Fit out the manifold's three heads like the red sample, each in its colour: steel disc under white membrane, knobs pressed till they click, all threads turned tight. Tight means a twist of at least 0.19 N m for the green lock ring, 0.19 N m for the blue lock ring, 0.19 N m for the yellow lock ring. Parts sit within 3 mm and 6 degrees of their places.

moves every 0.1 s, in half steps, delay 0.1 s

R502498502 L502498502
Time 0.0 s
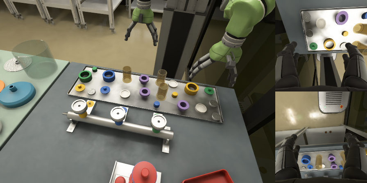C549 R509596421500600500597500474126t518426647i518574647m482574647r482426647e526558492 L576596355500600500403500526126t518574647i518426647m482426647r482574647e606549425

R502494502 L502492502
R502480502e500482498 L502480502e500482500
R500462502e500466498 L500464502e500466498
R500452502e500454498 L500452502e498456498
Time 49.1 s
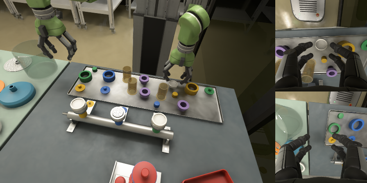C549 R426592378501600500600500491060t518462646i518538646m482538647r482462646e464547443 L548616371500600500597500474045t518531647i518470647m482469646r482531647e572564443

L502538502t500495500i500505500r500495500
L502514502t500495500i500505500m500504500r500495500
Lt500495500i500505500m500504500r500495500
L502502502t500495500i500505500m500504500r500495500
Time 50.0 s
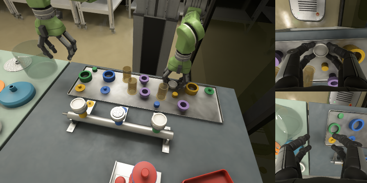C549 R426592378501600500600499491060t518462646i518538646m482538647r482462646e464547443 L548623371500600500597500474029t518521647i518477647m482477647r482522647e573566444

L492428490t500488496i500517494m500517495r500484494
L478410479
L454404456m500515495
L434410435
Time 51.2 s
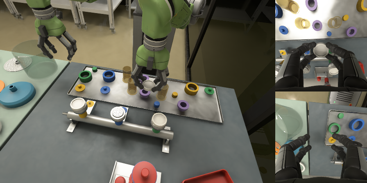C549 R426592378500600500600500491060t518462646i518538646m482538647r482462646e464547443 L511589335501600501597500474025t519519646i518479646m482479646r482521646e548551398

L417502420
L427504428
L446506446
L466508466
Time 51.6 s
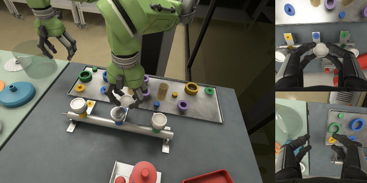C549 R426592378500600500600500491060t518462646i518538646m482538647r482462646e464547443 L492590316501600501597499474025t519519646i518479646m482479646r482521646e533539378

L487512485
L500512498
hold
hold
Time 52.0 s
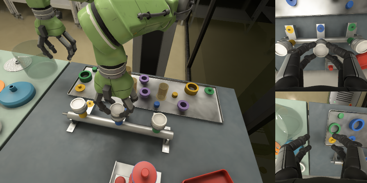C549 R426592378501600500600499491060t518462646i518538646m482538647r482462646e464547443 L489592313500600500597500474025t519519646i518479646m482479646r482521646e532537377

Le498482498
hold
hold
L502506502
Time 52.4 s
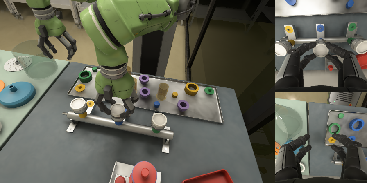C549 R426592378501600500600499491060t518462646i518538646m482538647r482462646e464547443 L489592313500600500597500474025t519519646i518479646m482479646r482521646e532537377

Re498502498 L502512500e498490498
L502514500
L502510502
L504506503
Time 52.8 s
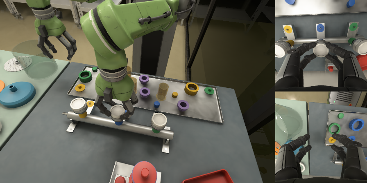C549 R426592378501600500600499491060t518462646i518538646m482538647r482462646e464547443 L489594313500600500597500474025t519519646i518479646m482479646r482521646e532537377

hold
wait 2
Lt500495499i500508498m500507498r500492498
Lt499500500i500501500m500501500r500499500
L502500502500502500500t500501500i500499500m500499500r500501500
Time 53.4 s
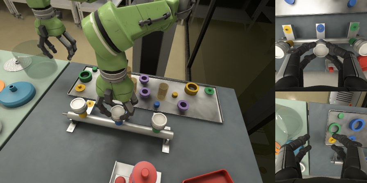C549 R426592378501600500600499491060t518462646i518538646m482538647r482462646e464547443 L489595313500600500597500474025t519520646i518479646m482479646r482521646e532537377

Lt500501500i500498500m500499500r500501500
Lt500502500i500498500m500498500r500502500
L504498503t500503500i500498500m500497500r500502500
L504486503t500508500i500493500m500492500r500507500
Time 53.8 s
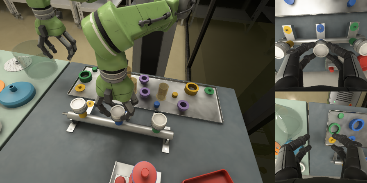C549 R426592378501600500600499491060t518462646i518538646m482538647r482462646e464547443 L489595313500600500596500474030t519522647i518476646m482477646r482523646e532537377

L504470501r500507500
L505458503i500495500m500496500r500505500
L511458508500502500500
L528468522500506500500
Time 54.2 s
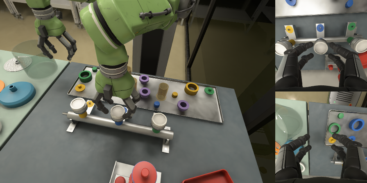C549 R426592378501600500600499491060t518462646i518538646m482538647r482462646e464547443 L489589313500600500596500473044t519530647i518470646m482470646r482530646e532536378

L548480536500512500500
L573496554500516498500
L589506563500520498500
L596516569502522498500
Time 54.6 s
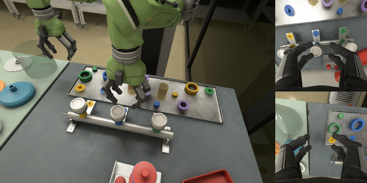C549 R426592378501600500600499491060t518462646i518538646m482538647r482462646e464547443 L498585319500600499594500466044t519530647i518470646m482470646r482530646e538541384

L596522569502524500500
L598528569502524498500
L596532569502522498500
L596534571500522498500
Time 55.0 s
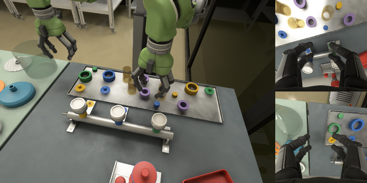C549 R426592378501600500600499491060t518462646i518538646m482538647r482462646e464547443 L520590335499600499586500450044t519530647i518470646m482470646r482530646e555552404

L596536571500522498500
L596536571502524498500
L592534568502522498500
L580530557500518498500
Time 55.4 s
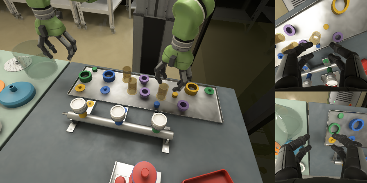C549 R426592378501600500600499491060t518462646i518538646m482538647r482462646e464547443 L537597348499600499579500438044t519530647i518470646m482470646r482530646e563556418

L564526546500516498500
L539520528
L518516514500504498500
hold
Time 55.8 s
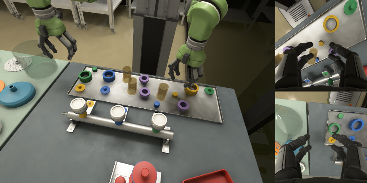C549 R426592378501600500600499491060t518462646i518538646m482538647r482462646e464547443 L550602357499600500571500430044t519530647i518470646m482470646r482530646e568558430

L502502502
hold
hold
L500528502t500497500i500502500m500502500r500498500
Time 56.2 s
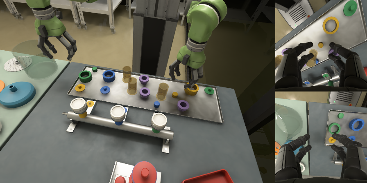C549 R426592378501600500600499491060t518462646i518538646m482538647r482462646e464547443 L551603358500600500571500430044t519530647i518470646m482470646r482530646e568558431

L500562502t500495500i500505500m500504500r500495500
L500582502m500504500
L500582502t500495500i500505500m500504500r500495500
L500562502t500495500i500505500m500504500r500495500
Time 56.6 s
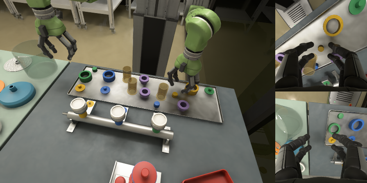C549 R426592378500600500600500491060t518462646i518538646m482538647r482462646e464547443 L550614358500600500571500430037t519526647i518473646m482473646r482527646e568561432

L501536504t500495500m500504500r500495500
L501514504t500495500i500504500m500504500r500495500
Lt500495500i500504500m500504500r500495500
Lt500495500i500504500m500504500r500495500
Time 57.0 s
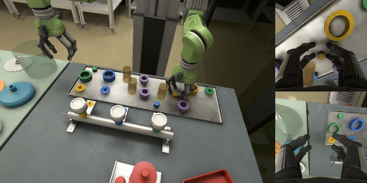C549 R426592378501600500600500491060t518462646i518538646m482538647r482462646e464547443 L550623358500600500571500430026t519520647i518478646m482477646r482521646e569564433

Lt500495500i500504500m500504500r500495500
Lt500495500i500504500m500504500r500495500
Lt500495500i500504500m500499500r500501500
Lt500495500i500504500r500501500
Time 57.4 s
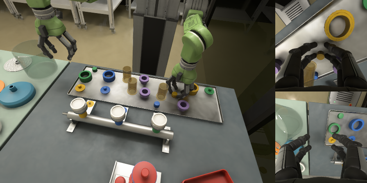C549 R426592378501600500600500491060t518462646i518538646m482538647r482462646e464547443 L550623358500600499571500430015t519514647i518483646m482480647r482517647e569564433

Lt500495500i500504500
Lt500495500i500504500
Lt500495500i500504500
Li500505500
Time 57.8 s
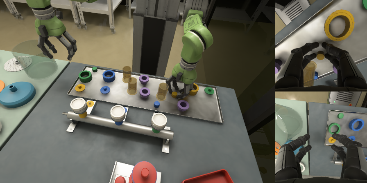C549 R426592378501600500600500491060t518462646i518538646m482538647r482462646e464547443 L550623358500600499571500430005t519508647i518487646m482479646r482518647e569564433

Li500505500
Li500505500
L502496500i500505500
L502478500t500497498i500504498m500504499r500495498
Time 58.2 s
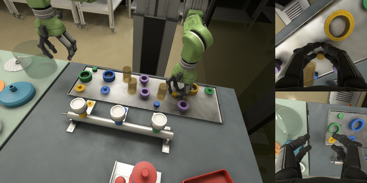C549 R426592378501600500600500491060t518462646i518538646m482538647r482462646e464547443 L550623358500600500571500430000t519505647i518491647m482479646r482518647e569564433

L500456502t500495498i500505497m500506499r500493498
L500438502t500499500i500504499m500504500r500495500
L498426500t500497499i500506498m500504499r500496499
L488424498502498500500i500507497r500496498
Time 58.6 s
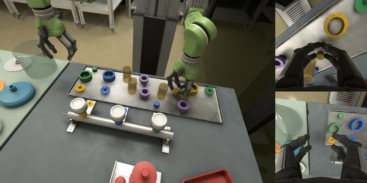C549 R426592378501600500600500491060t518462646i518538646m482538647r482462646e464547443 L550615358500600499571499430000t519505647i518492647m482480647r482517647e569562433

L469428494502496500500i500507497
L439440488502492500500
L414452480500488500500
L397466477500484500500i500506498
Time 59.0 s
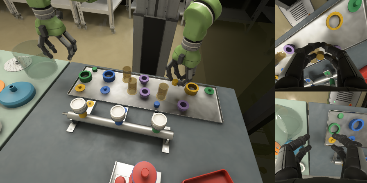C549 R426592378500600500600500491060t518462646i518538646m482538647r482462646e464547443 L544601356500600500573500432000t519505647i518493647m482480646r482517646e567558427

L387478475500484500500i500505498
L384490476500484500500
L384496476500482502500
L385502474500482502500t500497498
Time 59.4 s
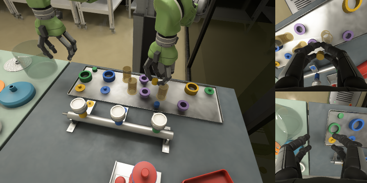C549 R426592378500600500600500491060t518462646i518538646m482538647r482462646e464547443 L518596350501600500581499442000t519505647i518493647m482480646r482517646e555555411

L387508475500484502500
L385514474499484504500
L385518474499484504500
L385518474498482502500t500498499
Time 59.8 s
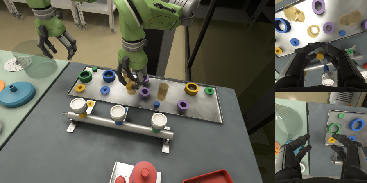C549 R426592378500600500600500491060t518462646i518538646m482538647r482462646e464547443 L496597345501600500587499451000t519505646i518493647m482480646r482517646e544554402

L387520475498482502500
L393520476497484504500i500504498
L404520478499486504500
L430520484499490504500i500504498
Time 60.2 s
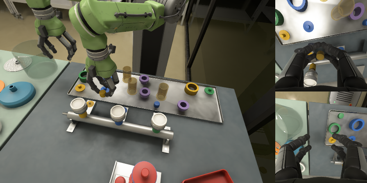C549 R426592378500600500600500491060t518462646i518538646m482538647r482462646e464547443 L472602339502600500592499462000t519506646i518493647m482480646r482517646e527546393

L457518489497494504500t500497498
L483516494497496504500
L498512498
hold
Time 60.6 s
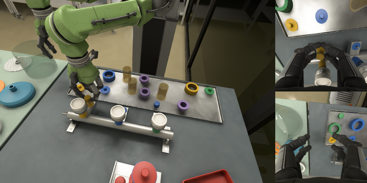C549 R426592378501600500600499491060t518462646i518538646m482538647r482462646e464547443 L461605337501600500594499467000t519506646i518493646m482480646r482517646e519539388

L504502501t500498499
hold
hold
hold
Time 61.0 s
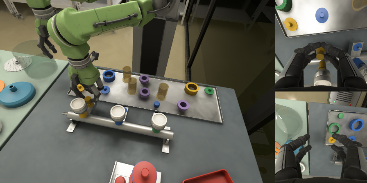C549 R426592378501600500600499491060t518462646i518538646m482538647r482462646e464547443 L461607337500600500594500467000t519506646i518493646m482480646r482517646e519539388

hold
hold
hold
L504508501e500514498
L505516503e498516498
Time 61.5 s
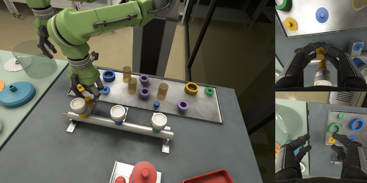C549 R426592378501600500600499491060t518462646i518538646m482538647r482462646e464547443 L461607337500600500594500467000t519506646i518493646m482480646r482517646e519539388

L505518503
L502510500
L504510503
hold
